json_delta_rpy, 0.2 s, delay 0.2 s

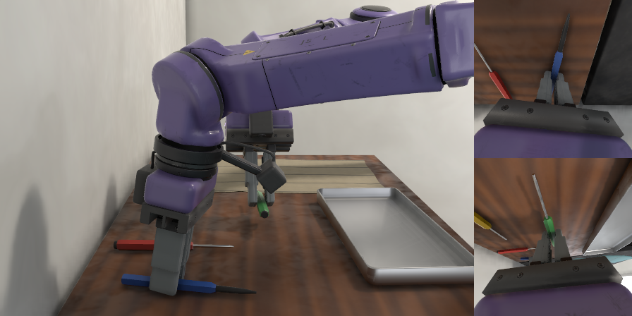R 488 240 40, -13 48 -87, -96 -28 -1, 13. L 548 474 14, 18 0 -98, 1 100 0, 12. Base. Camera 352 1038 280, 20 -95 -22, -98 -21 0

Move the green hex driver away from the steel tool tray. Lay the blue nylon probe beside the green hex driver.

{"right": {"position": {"x": 5.5, "y": -50.6, "z": 1.1}, "rotation": {"roll": 0.0, "pitch": 0.1, "yaw": -1.1}, "grip": 0.00}, "left": {"grip": 0.00}}
